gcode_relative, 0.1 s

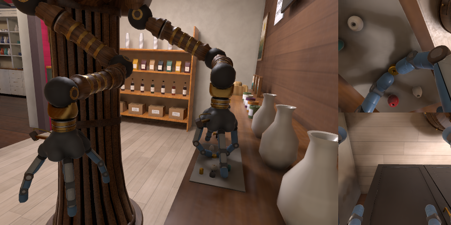R 572 -165 901, 0 0 -100, 0 100 0, 195, tips 0 -110 179, 109 0 179, 0 109 179, -109 0 179. L 679 298 957, 0 0 -100, -49 -87 0, 13, tips 0 16 162, 139 0 163, 0 -16 162, -142 0 161. Base. Camera 1189 -190 1273, -84 49 -23, 49 87 5

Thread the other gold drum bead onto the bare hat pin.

T2 G91 G1 X0.3 Y0.0 Z1.7 A0.0 B0.0 C0.5 S0.0
T2 M100 (index) -1.3 0.0 1.3
T2 M100 (middle) -0.1 -0.2 1.0
T2 M100 (ring) 2.4 0.0 2.0
